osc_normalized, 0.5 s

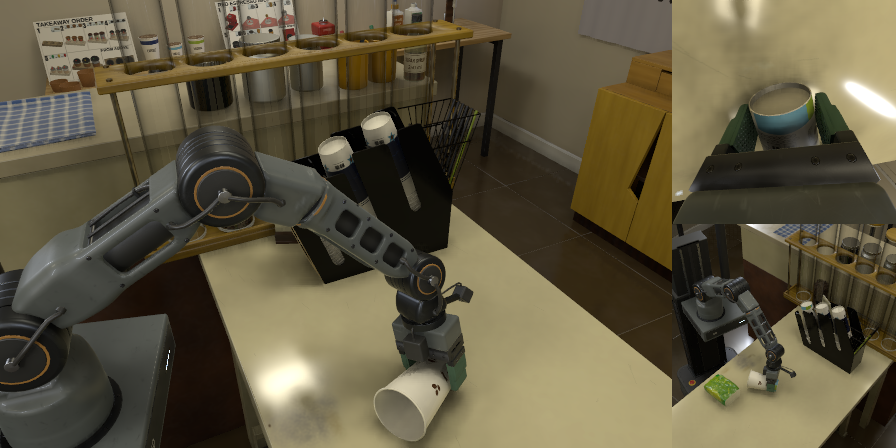R 618 44 884, 18 -21 -96, 69 -67 27, 70. Base. Camera 394 -539 1567, 10 84 -54, 99 -14 -3

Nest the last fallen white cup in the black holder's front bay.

[0.001, 0.000, -0.002, 0.000, 0.000, 0.000, -0.38, 0.000, 0.000, 0.000]
